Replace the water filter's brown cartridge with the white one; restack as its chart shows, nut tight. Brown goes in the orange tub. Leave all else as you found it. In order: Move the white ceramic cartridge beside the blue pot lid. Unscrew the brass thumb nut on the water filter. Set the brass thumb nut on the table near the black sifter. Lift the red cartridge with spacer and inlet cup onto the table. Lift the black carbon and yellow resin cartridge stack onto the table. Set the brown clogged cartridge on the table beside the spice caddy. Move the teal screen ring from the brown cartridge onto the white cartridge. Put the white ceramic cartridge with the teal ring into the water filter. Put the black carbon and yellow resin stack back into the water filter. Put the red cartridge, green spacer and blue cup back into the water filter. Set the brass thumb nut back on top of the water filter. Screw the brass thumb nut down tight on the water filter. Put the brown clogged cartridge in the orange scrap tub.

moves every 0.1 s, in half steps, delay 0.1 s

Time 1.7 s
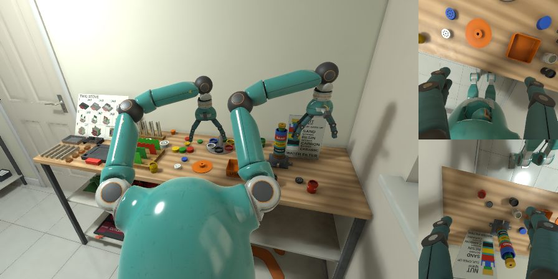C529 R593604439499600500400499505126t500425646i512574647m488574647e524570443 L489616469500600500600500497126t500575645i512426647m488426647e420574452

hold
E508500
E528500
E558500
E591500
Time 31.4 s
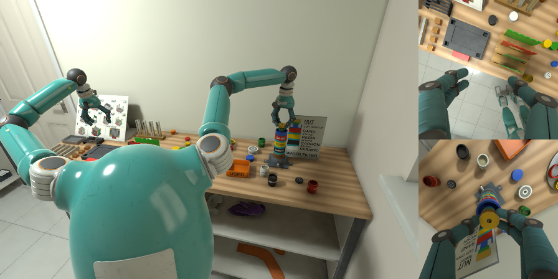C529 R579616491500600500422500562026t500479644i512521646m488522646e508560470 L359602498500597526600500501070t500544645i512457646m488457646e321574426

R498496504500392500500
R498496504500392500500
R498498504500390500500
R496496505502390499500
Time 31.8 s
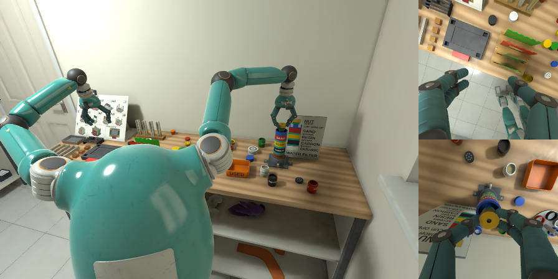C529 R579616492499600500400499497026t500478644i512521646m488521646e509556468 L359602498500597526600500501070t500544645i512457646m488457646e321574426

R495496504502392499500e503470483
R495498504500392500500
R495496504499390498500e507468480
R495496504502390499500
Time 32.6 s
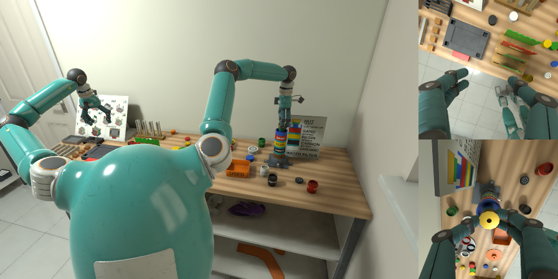C529 R579616492500600499516499401026t500479644i512521646m488522646e514543459 L359602498500597526600500501070t500544645i512457646m488457646e321574426

R494496499500390500500
R494496499500390500500
R494496499500392500500
R494496499500392500500e511484482
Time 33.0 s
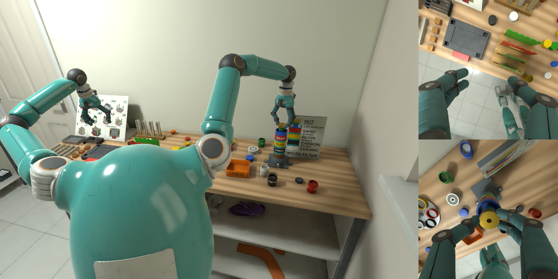C529 R579616492500600499576499436026t500479644i512521646m488522646e517539454 L359602498500597526600500501070t500544645i512457646m488457646e321574426

R496496498501392502500
R497496500501416502500
R497496500500458500500
R497496500500488500500
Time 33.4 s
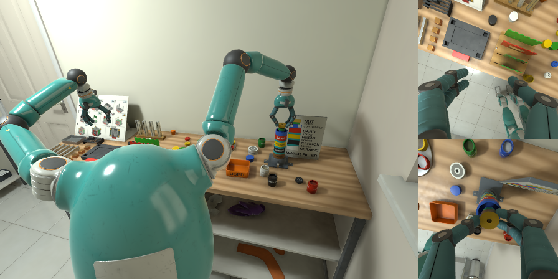C529 R578616492500600500600500503026t500479644i512521646m488522646e521535450 L359602498500597526600500501070t500544645i512457646m488457646e321574426

hold
hold
R497496500500502500500t500516494i500487496m500487496
R497496500500508500500t500501500i500499500m500499500
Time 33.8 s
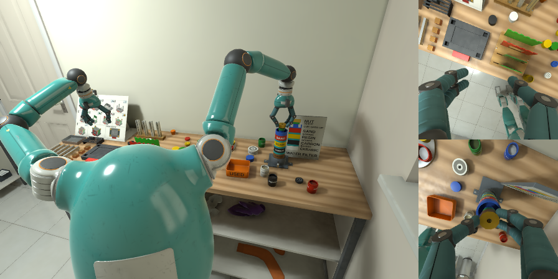C529 R578616492500600500600500508026t500479644i512521646m488522646e521535449 L359602498500597526600500501070t500544645i512457646m488457646e321574426

R497496500500518500500t500498500i500501500m500501500
R498498501500532500500t500497500i500502500m500502500
R500500500501562502500t500496499i500503499m500502499
R500500500501592502500t500494500i500506499m500504499
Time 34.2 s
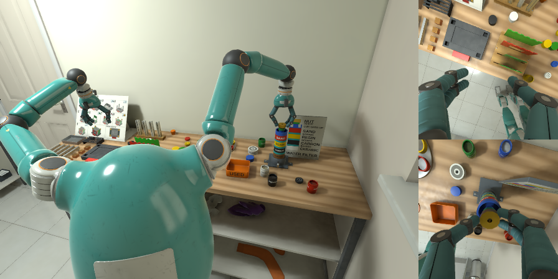C529 R578615492500600500598500482032t500476644i512524647m488525646e519536452 L358602498500597526600500501070t500544645i512457646m488457646e321574426

R500500500498606501500i500507500m500504500
R501500502498606501500t500496501
R503500500500606500500i500502501
R503500500500606500500
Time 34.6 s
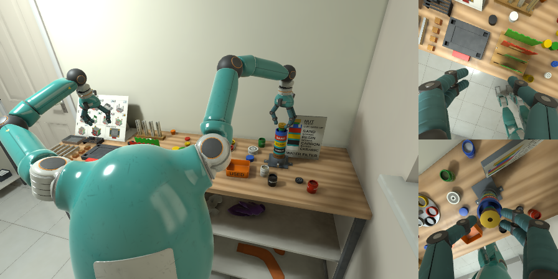C529 R578615492500600499565500424042t500471645i512530646m488529646e516541457 L358603498500597526600500501070t500544645i512457646m488457646e321574426

R502500499500608500500i500499500
R501500502500608500500
R502500499501606502500
R502500499501606502500
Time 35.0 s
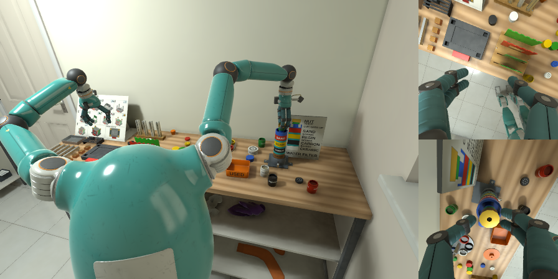C529 R579615492500600500490500400042t500470645i512530647m488529646e512547462 L358602498500597526600500501070t500544645i512457646m488457646e321574426

R502500499500606500500
R500502500500606500500
R500502500500608500500t500499500
R502500499500608500500
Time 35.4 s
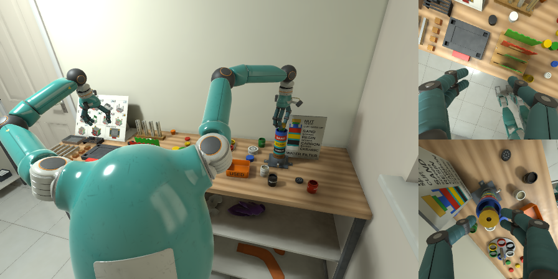C529 R579615492500600500423500437042t500470645i512530647m488529646e510553466 L358602498500597526600500501070t500544645i512457646m488457646e321574426

R502500499500606500500e497518510
R500500497501606502500
R499500498501608502500
R499500498500608500500
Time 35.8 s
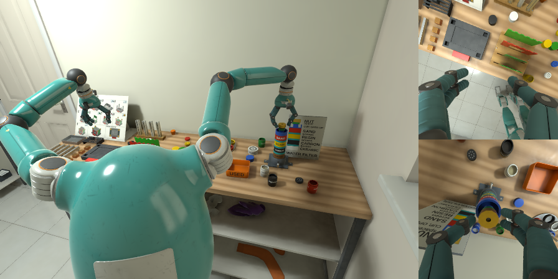C529 R579615492500600500402500521043t500469645i512530647m488529646e508559469 L358602498500597526600500501070t500544645i512457646m488457646e321574426

R499500498500606500500
R499500498501606502500
R499500498501606502500
R499500498500608500500
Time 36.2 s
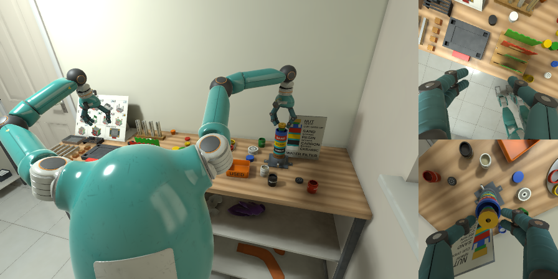C529 R579615492500600500438500578043t500469645i512530647m488529646e508563471 L358602498500597526600500501070t500544645i512457646m488457646e321574426

R500500500500608500500
R498500501500608500500
R497500500500606500500
R498500501501606502500
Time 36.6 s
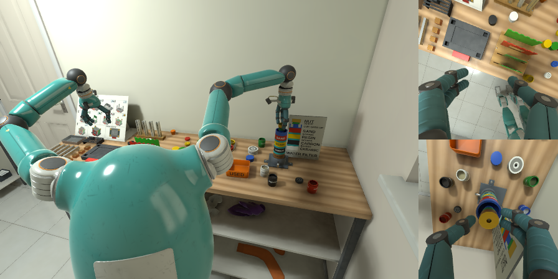C529 R578615492501600500522500598043t500469645i512530647m488529646e507569473 L358602498500597526600500501070t500544645i512457646m488457646e321574426

R500500500501608502500e501508502
R500500500500600500500
R500500500500564500500
hold
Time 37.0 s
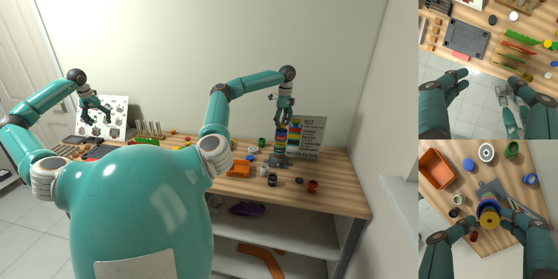C529 R578615492500600500577500564043t500469645i512530647m488529646e507571474 L358602498500597526600500501070t500544645i512457646m488457646e321574426

R500500500
hold
Rt500504500i500496500m500496500
R500500500500498500500i500495500m500495500
R500500500500494500500t500504500i500495500
R500500500500492500500t500504500i500495500m500495500
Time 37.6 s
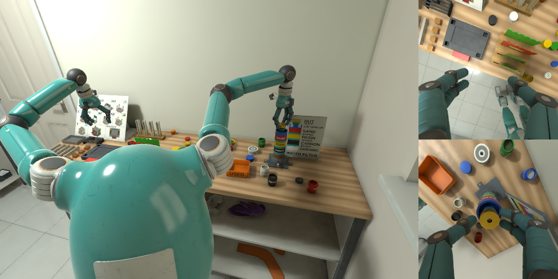C529 R578615492500600500578500563037t500472645i512526647m488526646e508571473 L358602498500597526600500501070t500544645i512457646m488457646e321574426

R500500500500490500500t500504500i500495500m500495500
R500500500500482500500t500504500i500495500m500501500
R499500498500470500500t500504500i500499500m500501500
R499500498500440500500t500502499i500498499m500497499
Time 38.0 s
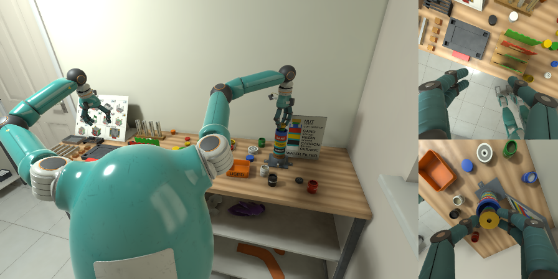C529 R578615492500600500570500572031t500476645i512522647m488524647e507570473 L358602498500597526600500501070t500544645i512457646m488457646e321574426

R500500500500412500500t500507498i500494498m500491498
R503500500500398500500t500509497i500491497m500488497
R502500499500394500500m500490498
R502498499499392498500t500510497e500476493
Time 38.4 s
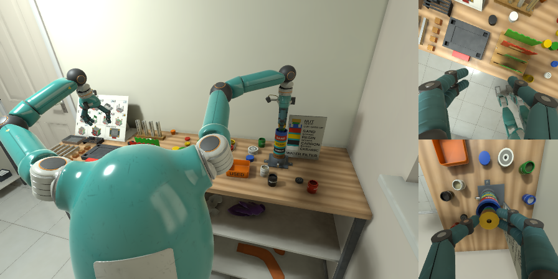C529 R578615492500600500523500597028t500477645i512521646m488523646e508569473 L358602498500597526600500501070t500544645i512457646m488457646e321574426

R503498500499392498500
R501498502500392500500
R501498502500392500500m500491497
R501500502500394500500t500512496i500492498m500490497
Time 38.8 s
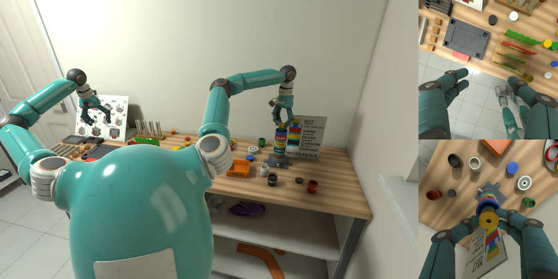C529 R579615491500600500438500579027t500477645i512521646m488522647e508563471 L358602498500597526600500501070t500544645i512457646m488457646e321574426

R501498502500394500500t500513496i500491498m500489497
R501498504500392500500t500514495i500490497m500488496e502472486
R501498504500392500500
R500498503502392499500
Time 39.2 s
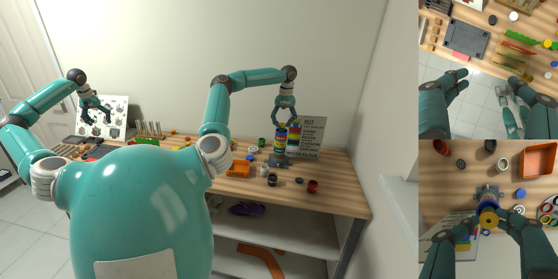C529 R579615491499600500401499512027t500477645i512520646m488522646e509558469 L358602498500597526600500501070t500544645i512457646m488457646e321574426

R498498504500392497500
R498498504499394498500
R498498504500394500500e505472484
R498498504500392500500
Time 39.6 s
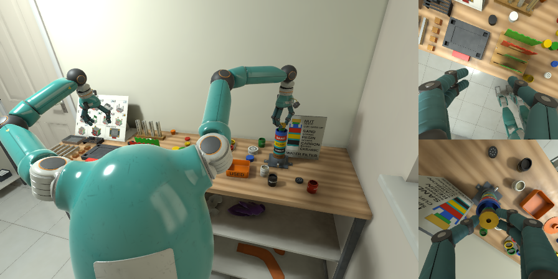C529 R579615492500600500421500438027t500477645i512520646m488522646e510553466 L359602498500597526600500501070t500544645i512457646m488457646e321574426

R496498505500392500500
R495498504500392500500
R495498504500392500500e510468480
R496498501500394500500
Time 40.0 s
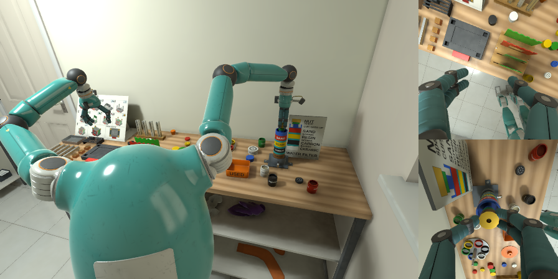C529 R579615492500600500480500402027t500477645i512521646m488522646e511549464 L359602498500597526600500501070t500544645i512457646m488457646e321574426

R496498501500394500500
R496498501500392500500
R494498499500392500500
R494498499500394500500e519468469
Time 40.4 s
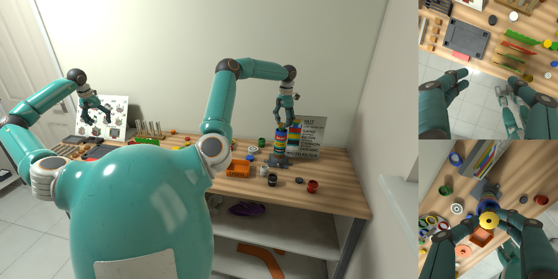C529 R579615492500600499555500417027t500477645i512521646m488522646e514543459 L358602498500597526600500501070t500544645i512457646m488457646e321574426

R496498498500394500500
R496498498500392500500
R498498497500400500500
R498498497500438500500
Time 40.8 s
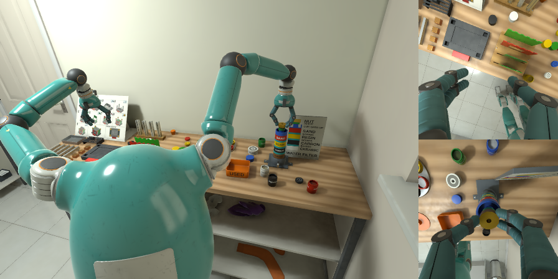C529 R579615492500600500598500481027t500478645i512521646m488522646e519537453 L359602498500597526600500501070t500544645i512457646m488457646e321574426

R498498497500476500500
hold
R499498498
Rt500510497i500492498m500491498
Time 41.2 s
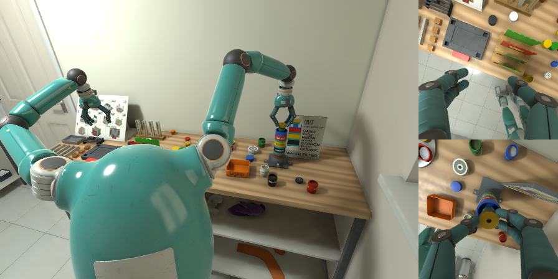C529 R579615492500600500600500510027t500478645i512521646m488522646e521535450 L359602498500597526600500501070t500544645i512457646m488457646e321574426

R499498498500504500500t500504499i500497499m500497499
R499498498500510500500t500499500i500501500m500501500
R499498498500520500500t500498500i500502500m500502500
R499498498500532500500t500497500i500503500m500503500
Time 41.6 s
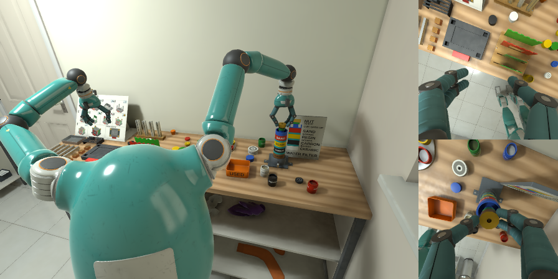C529 R578615492500600500600500505030t500476645i512522647m488524647e521536450 L358602498500597526600500501070t500544645i512457646m488457646e321574426

R500500500498562501500t500496500i500504500m500504500
R500500500500592503500t500495500i500507500m500505500
R501500502500604500500i500507500
R501500502500606500500t500497500i500504500
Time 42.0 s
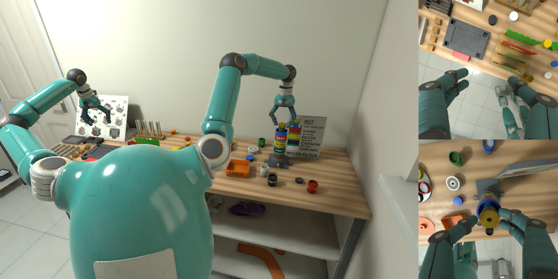C529 R578615492500600500589500454039t500472645i512527647m488528647e518538454 L358602498500597526600500501070t500544645i512457646m488457646e321574426

R500502503500608500500i500501500
R501500502500608500500
R501500502500608500500
R501500502501606502500
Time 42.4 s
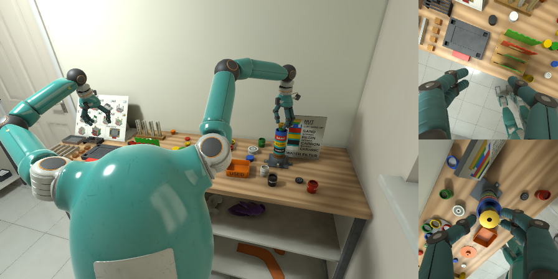C529 R579615492500600499529499404043t500470645i512530647m488530647e513544460 L358602498500597526600500501070t500544645i512457646m488457646e321574426

R502500499501606502500
R502500499500608500500
R502500499500608500500
R502500499500608500500e492522513
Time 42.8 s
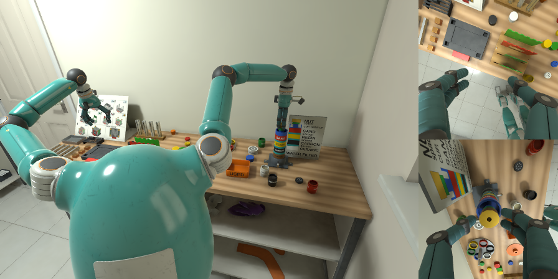C529 R579615492500600500444500417043t500470645i512530647m488530647e510552466 L358602498500597526600500501070t500544645i512457646m488457646e321574426

R502500499500608500500
R502500499500608500500
R500502500501606502500
R499502498501606502500
